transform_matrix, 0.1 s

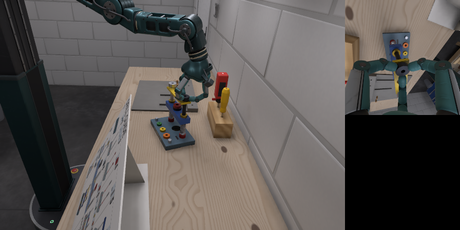R 587 -274 184, -29 7 -95, -93 19 30, 25, tips 0 -21 136, 19 11 136, -18 10 135. Base. Camera 500 -1008 547, 6 86 -51, 100 -4 4
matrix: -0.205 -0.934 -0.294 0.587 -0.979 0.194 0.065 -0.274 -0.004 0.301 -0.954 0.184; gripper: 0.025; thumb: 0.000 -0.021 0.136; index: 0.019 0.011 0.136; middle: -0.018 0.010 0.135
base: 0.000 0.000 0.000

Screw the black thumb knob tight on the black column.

matrix: -0.171 -0.940 -0.296 0.587 -0.985 0.162 0.055 -0.275 -0.004 0.301 -0.954 0.183; gripper: 0.027; thumb: 0.000 -0.023 0.136; index: 0.019 0.010 0.135; middle: -0.019 0.011 0.135
